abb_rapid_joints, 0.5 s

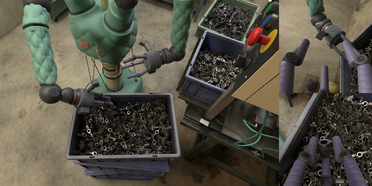R joints -29 73 16 44 34 70 20, 472 324 165, -50 58 -64, 23 80 55, 29. L joints 69 -1 43 106 69 88 -27, 349 356 297, 77 -64 0, -49 -58 -66, 62. Torso joints 253. Camera 730 590 871, -46 -20 -87, -46 89 4
T_ROB_R: MoveAbsJ [-29.4,72.5,16.5,44.1,34.4,69.7,19.8], vmax, fine, tool0;
T_ROB_R: g_MoveTo 28.7;
T_ROB_L: MoveAbsJ [69.2,-1.1,42.8,106.5,68.5,87.9,-26.8], vmax, fine, tool0;
T_ROB_L: g_MoveTo 61.9;
Set_torso [253.0];

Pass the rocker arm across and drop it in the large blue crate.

T_ROB_R: MoveAbsJ [-36.8,70.9,19.0,46.2,14.1,50.3,32.5], vmax, fine, tool0;
T_ROB_R: g_MoveTo 0.4;
T_ROB_L: MoveAbsJ [69.1,-1.0,42.8,106.4,68.6,88.0,-26.8], vmax, fine, tool0;
